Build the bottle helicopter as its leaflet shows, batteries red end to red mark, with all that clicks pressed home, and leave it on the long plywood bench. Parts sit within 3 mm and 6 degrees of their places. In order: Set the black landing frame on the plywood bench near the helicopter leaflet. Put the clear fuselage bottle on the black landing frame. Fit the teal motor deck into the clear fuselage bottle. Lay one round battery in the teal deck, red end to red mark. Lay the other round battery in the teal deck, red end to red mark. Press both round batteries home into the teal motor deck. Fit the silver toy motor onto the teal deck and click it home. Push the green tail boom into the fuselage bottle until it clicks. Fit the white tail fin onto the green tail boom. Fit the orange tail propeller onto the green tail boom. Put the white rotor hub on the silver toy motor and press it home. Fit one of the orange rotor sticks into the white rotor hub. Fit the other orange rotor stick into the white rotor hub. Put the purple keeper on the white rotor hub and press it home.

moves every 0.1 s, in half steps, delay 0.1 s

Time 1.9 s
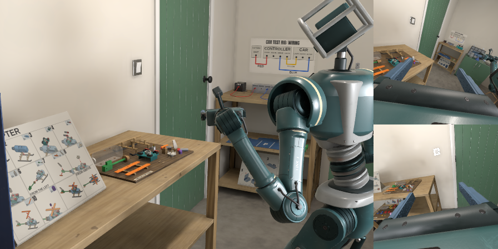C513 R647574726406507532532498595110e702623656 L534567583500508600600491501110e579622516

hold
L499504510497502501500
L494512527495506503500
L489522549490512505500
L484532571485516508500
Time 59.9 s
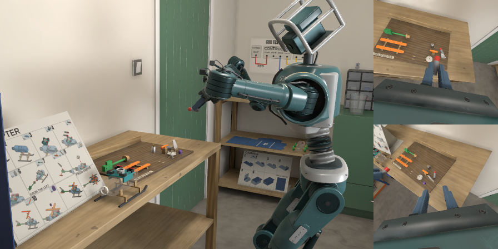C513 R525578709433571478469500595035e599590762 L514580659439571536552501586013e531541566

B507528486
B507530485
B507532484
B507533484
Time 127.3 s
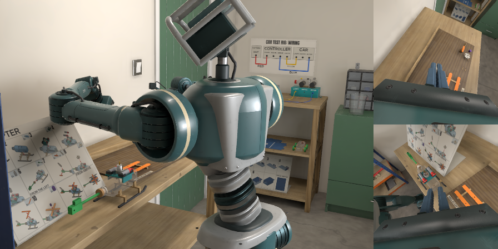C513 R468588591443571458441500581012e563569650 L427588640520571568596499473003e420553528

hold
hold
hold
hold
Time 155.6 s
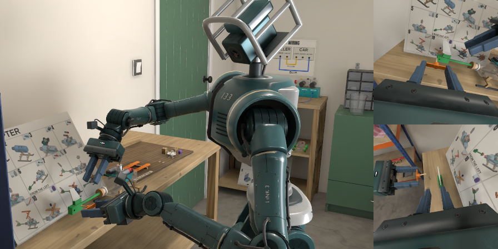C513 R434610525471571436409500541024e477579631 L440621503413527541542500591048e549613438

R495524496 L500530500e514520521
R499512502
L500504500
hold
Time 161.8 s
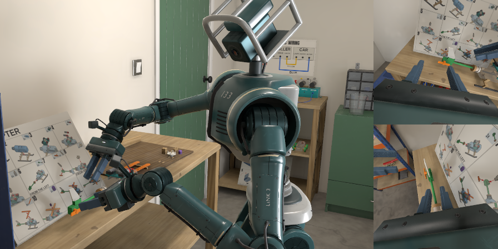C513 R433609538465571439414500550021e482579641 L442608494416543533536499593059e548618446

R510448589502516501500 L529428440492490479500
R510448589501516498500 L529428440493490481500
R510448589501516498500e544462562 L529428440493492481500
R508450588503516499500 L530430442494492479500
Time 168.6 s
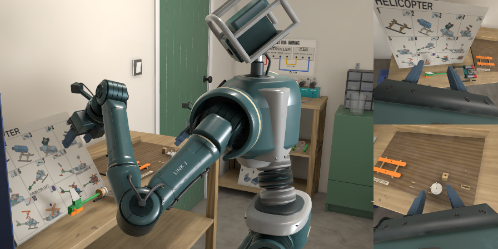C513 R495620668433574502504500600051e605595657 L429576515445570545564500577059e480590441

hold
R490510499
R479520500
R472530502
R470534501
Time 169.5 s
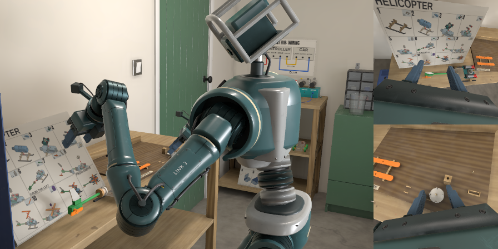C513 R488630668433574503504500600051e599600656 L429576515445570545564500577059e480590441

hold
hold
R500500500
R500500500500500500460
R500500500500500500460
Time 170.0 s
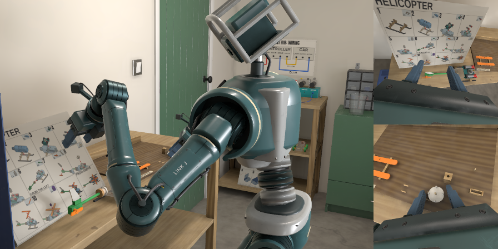C513 R488632668433574503504500600051e599601655 L429576515445570545564500577059e480590441

R500500500500500500460
R500500500500500500461
hold
hold
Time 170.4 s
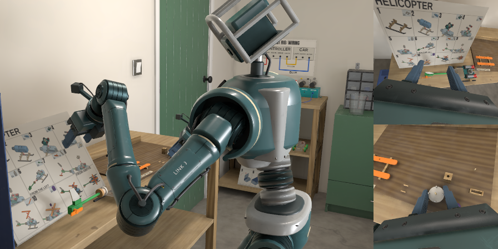C513 R488632668433574503504500600036e599601655 L429576515445570545564500577059e480590441

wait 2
R500482500
R497466495
R488458471500494500500
R478460443500490500500
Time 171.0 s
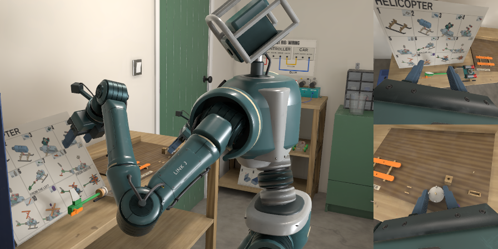C513 R488628667433574503504500600036e598600656 L429576515445570545564500577059e480590441

R468464419500486500500
R462472407500484500500
R459474402500482500500
R460474400498482499500
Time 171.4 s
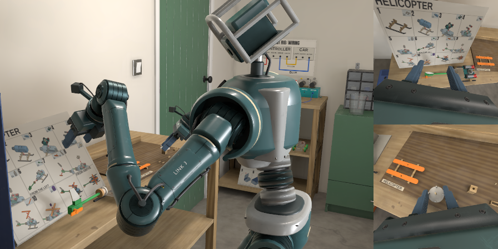C513 R481621649433574496493500600036e591601657 L429576515445570545564500577059e480590441

R462474400497482501500
R461476402499482502500
R460474400500482500500
R460474400500484500500
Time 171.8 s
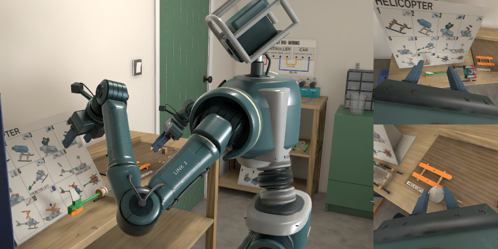C513 R472615628434574486480500598036e576607655 L429576515445570545564500577059e480590441

R461474402500484500500
R461474402499482502500e413514463
R461474402497482501500e415510457
R462476400498482499500
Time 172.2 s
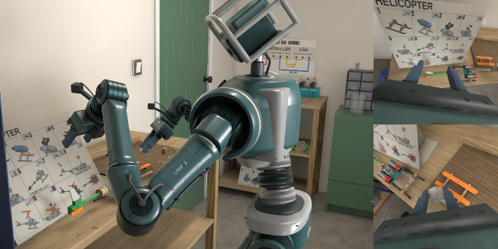C513 R464609606436574478467500595036e556610649 L429576515445570545564500577059e480590441

R462476400500484500500
R461474402500484500500
R461474402500482500500
R462476405499482502500
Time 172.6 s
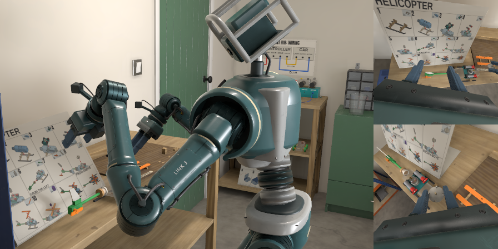C513 R456604584440574470456500590036e538609639 L429576515445570545564500577059e480590441

R466478412499484502500
R471482424500488500500e450486451
R481498452500492500500
R492514479
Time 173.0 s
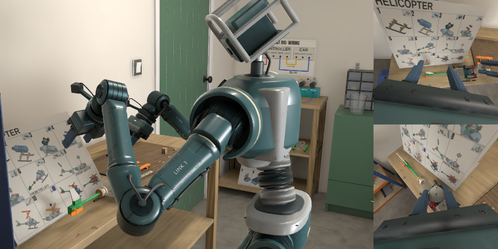C513 R449600566443574464446500584036e524605629 L429576515445570545564500577059e480590441

R497514495
hold
R500500500
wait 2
R503500499498500499500
R503500497
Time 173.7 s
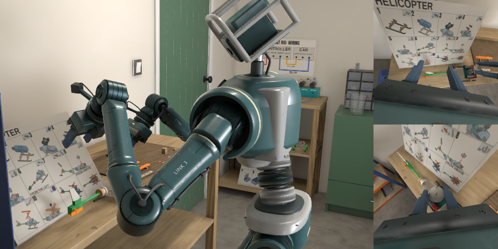C513 R448602565443574463446500584036e524606627 L429576515445570545564500577059e480590441

R504500495497498501500
R504500495
R503504497
R501510498
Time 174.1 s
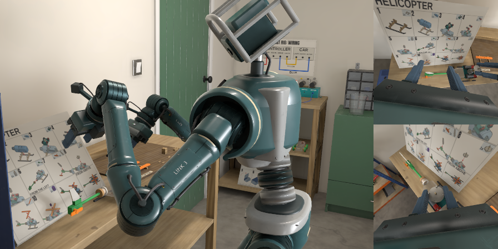C513 R449602564443573461445501583036e524607627 L429576515445570545564500577059e480590441

R500514500
R499514502
R500512500
R500512500
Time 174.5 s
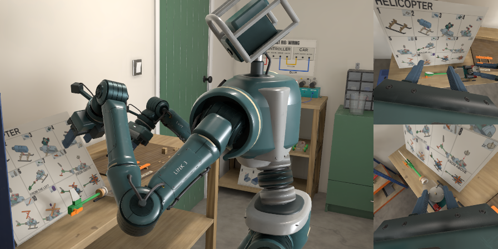C513 R449604564443573461445501584036e525608627 L429576515445570545564500577059e480590441

R500508500
hold
hold
hold
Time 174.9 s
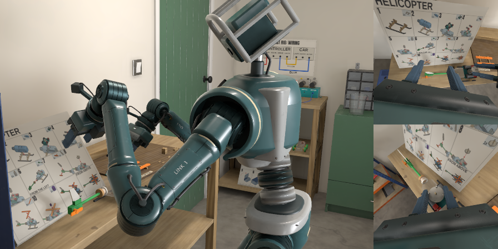C513 R449606564443573461445501584036e526608627 L429576515445570545564500577059e480590441

hold
R500504500501500498511
hold
hold
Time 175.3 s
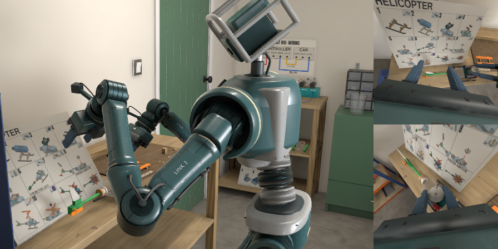C513 R449606564443573462445501584042e526608627 L429576515445570545564500577059e480590441

hold
hold
hold
R500482500
R500464500501500498460
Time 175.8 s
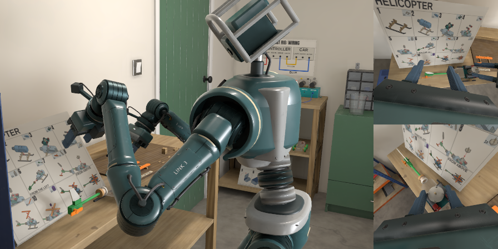C513 R449606564444573462445501584047e526608627 L429576515445570545564500577059e480590441

R500462500505500491460
R500472500513500479460
R502486501523500465465e436432484
R504498501531500455500e430404491
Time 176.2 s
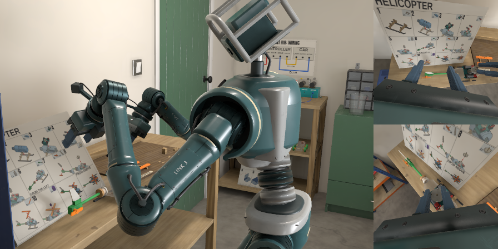C513 R449599564452581467445502583021e519602625 L429576515445570545564500577059e480590441

R503504503534500450500e433386492
R505502506534502452500e442382484
R505500506528502456500e457400476
R503500505523500465500e469420472
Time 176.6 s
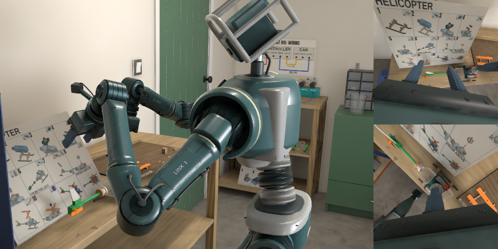C513 R450599565484598490446500584000e505579623 L429576515445570545564500577059e480590441

R501504503515500478500e482448478
R501508503508500488500
R501512503504500495500e498488499
R500514500e501494504
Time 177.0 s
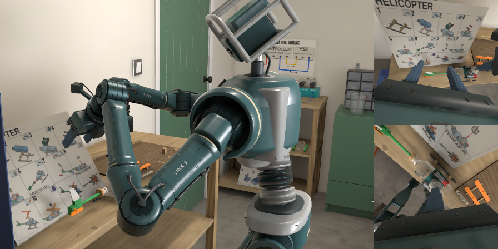C513 R451600565500600500445500584000e500567618 L429576515445570545564500577059e480590441

R498510499e501496504
hold
hold
hold
R500514500
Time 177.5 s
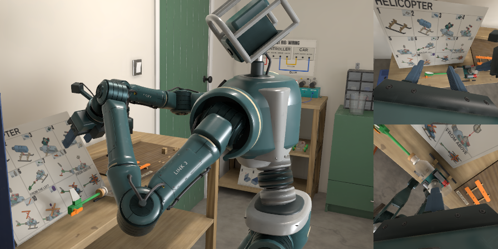C513 R450601565500600500445500584000e500566618 L429576515445570545564500577059e480590441

R500522500e502500507
R500530500e502500507
R500536500e504508508
R500536500e503510505
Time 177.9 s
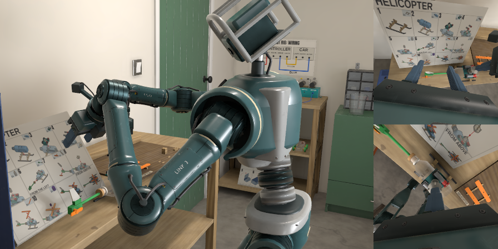C513 R451602565499600500446500584000e500564619 L429575515445570545564500577059e480590441

R500534500
R500520500e499496502
R500506500e501486504
R500504500e499490502
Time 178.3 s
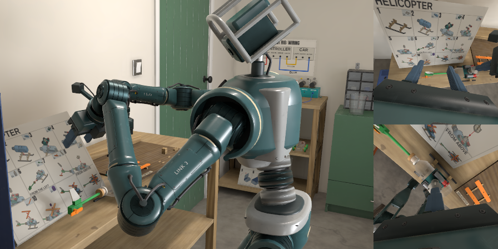C513 R451602565499600500446500584000e500562620 L429576515445570545564500577059e480590441

Re499492502
hold
hold
R500504500
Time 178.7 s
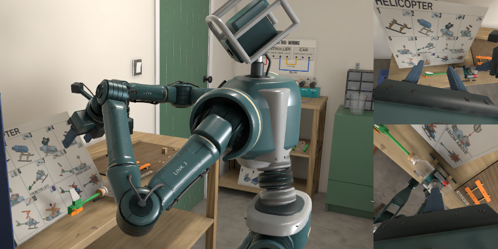C513 R451602565500600500446500584000e500560620 L429576515445570545564500577059e480590441

hold
R500500500 L499502502500502500472
R500488500 L501508517498506499500
R501474503e501478504 L503516537497514497500
R512472521496504507500e513474540 L507524559495524496500
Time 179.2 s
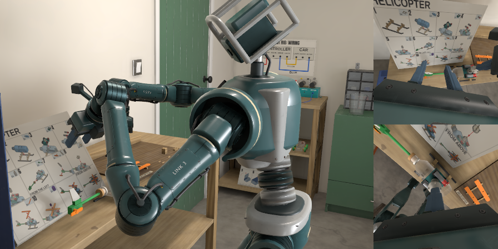C513 R451600565500600500446500584000e500559620 L429577518447571546566500575040e479590442

R526482544491508514500 L510532576491532495500
R539494564490510520500 L511538593489536495500
R546502575487512523500 L511542600491540495500
R549506580486514525500 L513544600491542495500
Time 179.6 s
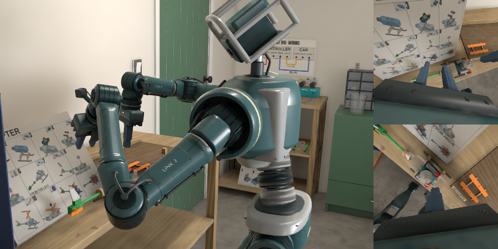C513 R458597578485599493452499588000e510559641 L431585538465577554585502553031e470592455

R549504580487512523500 L513542600489542495500
R543504570490510520500 L511542600489540495500e468514589
R536504559490510518500 L511542600490540497500e475512588
R526502544494508513500 L512544598490542499500e480504586
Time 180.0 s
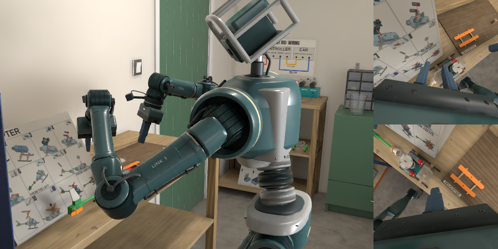C513 R466597592470595487459500591000e524563656 L434593557483582555596502528031e464594468

R518502529495504509500 L512542598490542499500e482496586
R509502513 L510542595490540499500e483492589
L508542595489540501500e486488592
L508542595489540503500
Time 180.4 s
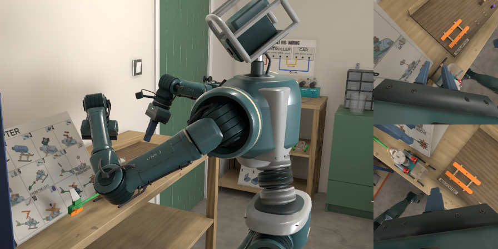C513 R470598597464592485462500593000e535565663 L436602579500586550600502496031e460594487

L508542597489540503500
L508542597489540503500
L508542595489540503500
L506540581491534501500
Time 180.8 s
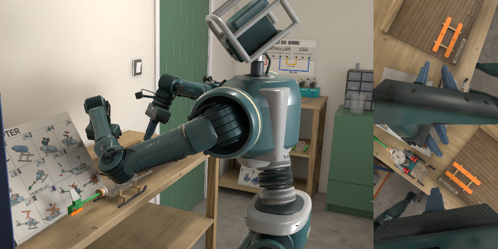C513 R469598597465592485462500592000e534565663 L438611599513591540594501466031e459588509

L505536566493528502500
R500500500 L501534538497516503500
L500530515
L497520501500500500500
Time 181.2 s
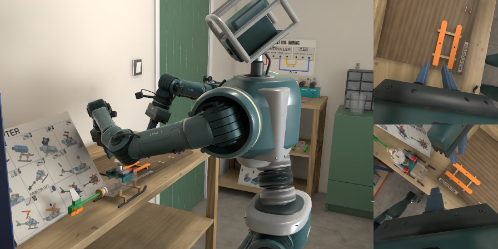C513 R469598597465592485462500592000e534565663 L439619611518593532586500449031e462582526

hold
L500500500
hold
hold
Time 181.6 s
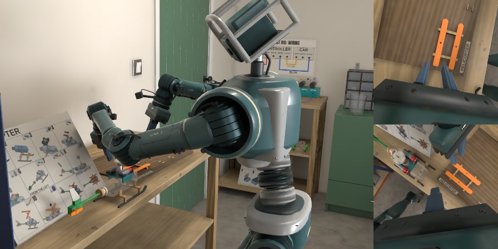C513 R469598597465592485462500592000e534565663 L439621611519593532586500449031e463582527

L506510506
L514520517
L518528522
L518532522501502498500
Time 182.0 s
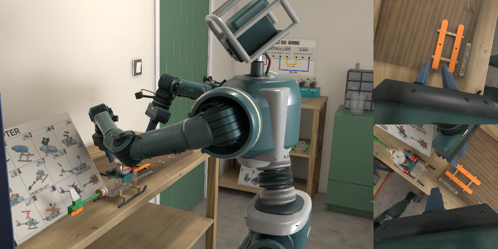C513 R469598597465592485462500592000e534565663 L441623613519593532586500450031e463583528

L516534517
L507532511
L503526503
L500522500
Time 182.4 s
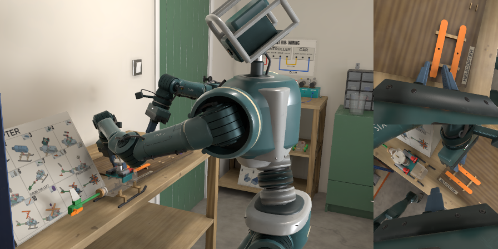C513 R469598597465592485462500592000e534565663 L444630617520593532586500449031e466585531

L498514499
hold
hold
L500502500500500500495
hold
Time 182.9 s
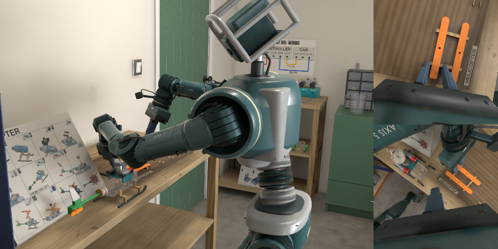C513 R469598597465592485462500592000e534565663 L444632616520593532586500449030e467586531

L500502500500500500495
hold
L503500499500500500495
hold
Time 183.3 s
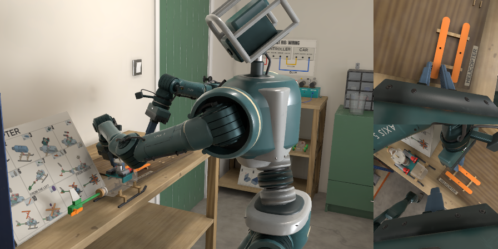C513 R469598597465592485462500592000e534565663 L443633617520592533586500449022e467586531

L500500500500500500495
hold
L499500502500500500495
hold
hold
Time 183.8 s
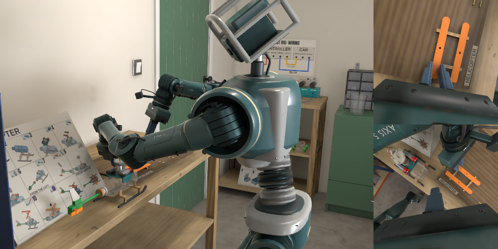C513 R469598597465592485462500592000e534565663 L444633616520592533586500449017e467586531

R507498517 L500484500
R515494532 L501464496500496500500
R523490549500502500500 L506448479500482500500e485512466
R525490554 L515444459500466500500e483530440
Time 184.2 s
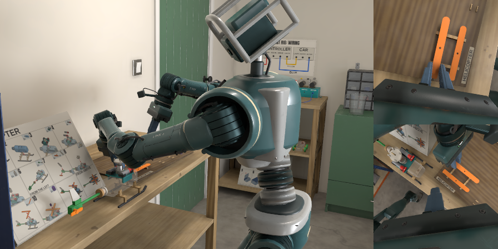C513 R472597602464592485462500592000e538564665 L444627616518593533587500451017e466585530

R521492546 L518444441499450497500e483536426
R515494532 L521446431499442497500
R507496517 L524448428499438497500
L525448426499438497500
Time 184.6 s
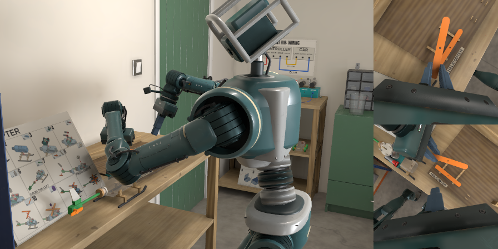C513 R475595611464592485463500593000e547563669 L448615603504592538599501488017e462592515

L523448425499438497500
L523448425499438497500e484490451
L523448425499438497500e472462449
L524448424499438497500e466442448
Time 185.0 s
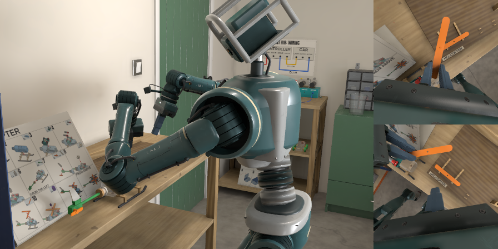C513 R476595611464592485463500593000e548563669 L453604587487592536594500534017e460594503

L524448424499438497500e467432452
R500502500 L524448422497438497500e470424461
L526450422497438497500e473420465
L525462426499440497500e481420467
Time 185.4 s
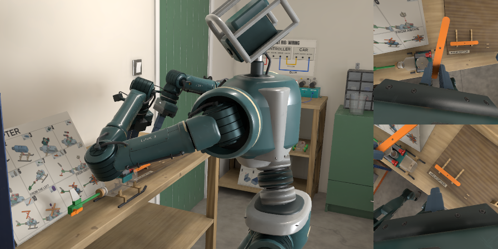C513 R476595611464592485463500593000e548563669 L458593570472592527569500572017e453580492

L517504446498458499500e489444461
L509544471498476499500e497470468
L504552489499490497500e501484477
L501538498e500488481
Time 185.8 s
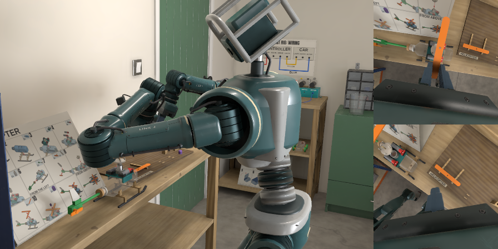C513 R476595611464592486463500593000e548563669 L461596560466592518547500588017e451568485

L500520500e500492492
Le499494496
hold
hold
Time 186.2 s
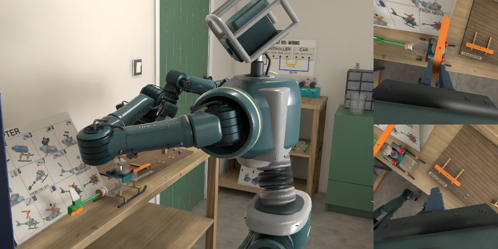C513 R476595611464592486463500593000e548563669 L461600560467592518547500588017e451567482

hold
L499500502499498502500
L497500501496496505500e496484507
L497504501
L500510500e499486502
